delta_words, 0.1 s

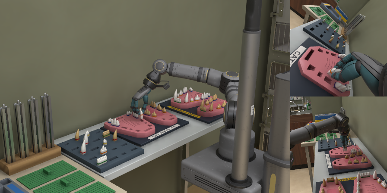R -21 721 1772, 0 100 0, -90 0 -44, 9, tips 12 28 105, 18 49 106, 4 50 106. Base. Camera 1605, 0 34 94, 100 0 0

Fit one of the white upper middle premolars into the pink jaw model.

R right 5 down 10 away 14 ccw 7 close 9t501509498i499495498m500498499 B500500500
